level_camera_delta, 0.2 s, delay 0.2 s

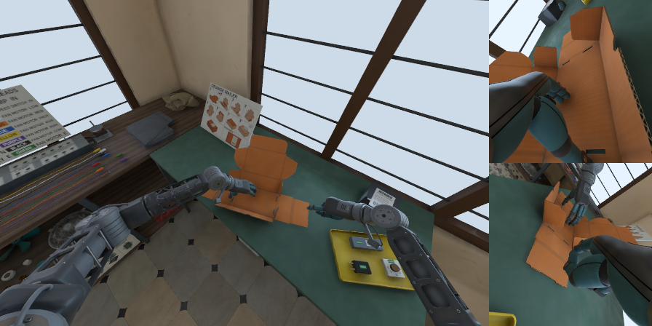R 332 650 282, 2 95 31, -88 -13 45, 0, tips 33 78 95, 29 109 121, 6 40 64, -10 38 59. L -12 711 395, -1 98 18, -99 1 -11, 96, tips 16 11 122, 21 -106 124, 4 -107 125, -12 -107 121. Base. Camera 725, 0 76 65, 100 0 0

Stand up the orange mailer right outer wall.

R535555483495503499500t500500501i500500500m500500500r500500500 L498509497499500501491t502497501i500501500m500504501r500500500 B500500500
